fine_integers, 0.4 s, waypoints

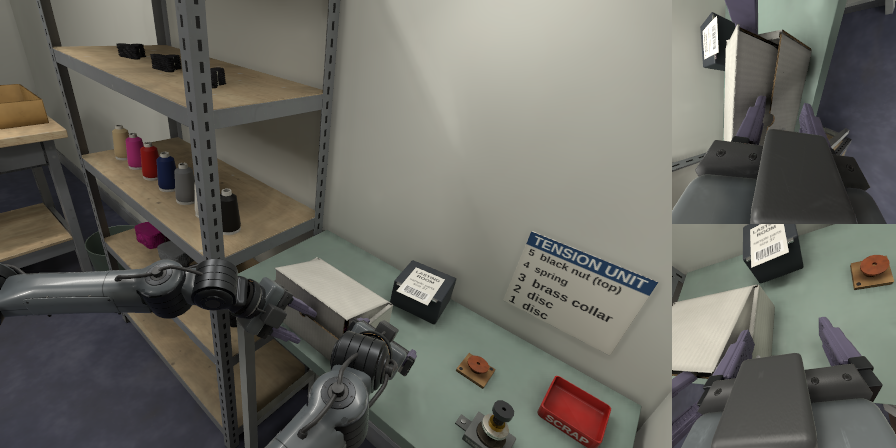R 639 -169 882, 78 23 -59, 16 -97 -17, 94. L 556 -18 872, 67 -32 -67, -70 1 -71, 50. Base. Camera 162 -410 1440, 66 55 -51, 67 -73 9
63947,-16879,88172,-26098,-1000,-12927,9398,55620,-1811,87220,-17047,19633,-10632,5005,0,0,0

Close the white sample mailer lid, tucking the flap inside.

63580,-16793,87112,-26478,-1262,-12721,9371,54460,-1695,89175,-16933,19494,-10700,5043,-1,34,2
